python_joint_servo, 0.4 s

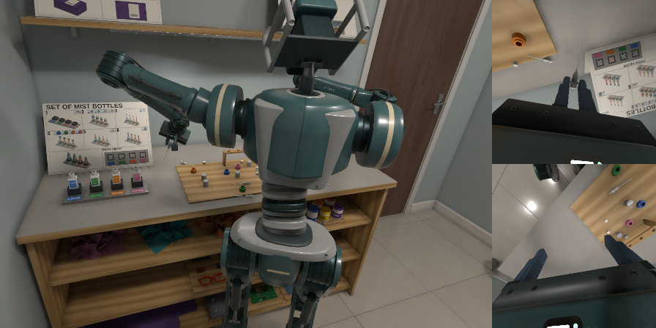R joints 92 14 -81 96 -87 100 -98, 417 3 256, 0 0 -100, 0 100 0, 110. L joints 22 113 -58 134 28 -51 73, 336 505 156, 51 43 -74, -21 90 37, 17. Torso joints 442. Base. Camera -767 36 663, 89 11 -44, 17 -98 8
right.servo_j([1.609, 0.250, -1.406, 1.671, -1.515, 1.740, -1.713])
right.gripper.move(0.110)
left.servo_j([0.387, 1.976, -1.004, 2.347, 0.484, -0.885, 1.281])
left.gripper.move(0.017)
torso.move(0.442)
base.move(0.000, 0.000, 0.000)

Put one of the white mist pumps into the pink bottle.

right.servo_j([1.610, 0.251, -1.406, 1.672, -1.515, 1.740, -1.712])
left.servo_j([0.898, 2.291, -1.741, 2.372, -0.384, -0.610, 1.977])
left.gripper.move(0.014)
